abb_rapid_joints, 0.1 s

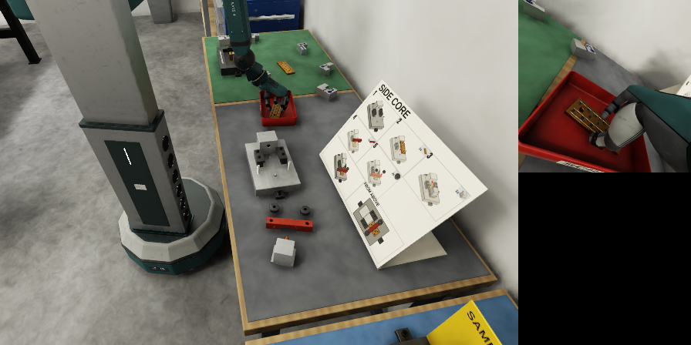R joints 91 83 90 -31 5, 66 -541 19, 6 -2 -100, -10 -100 2, 22, tips 16 20 125, 15 70 125, 6 45 63. Torso joints 936. Base. Camera -948 -578 710, 69 7 -72, 10 -99 0
MoveAbsJ [91.3,82.9,90.0,-31.1,5.4], vmax, fine, tool0;
g_MoveTo 22.0;
Set_thumb [16.4,20.2,124.6];
Set_index [15.4,69.6,125.4];
Set_middle [6.3,44.7,63.2];
Set_torso [936.4];
Set_base [0.0,0.0,0.0];

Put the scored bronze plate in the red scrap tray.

MoveAbsJ [91.3,83.0,89.9,-30.9,5.4], vmax, fine, tool0;
g_MoveTo 23.6;
Set_thumb [16.3,18.1,124.6];
Set_index [15.2,71.9,125.4];
Set_middle [6.3,44.8,63.1];
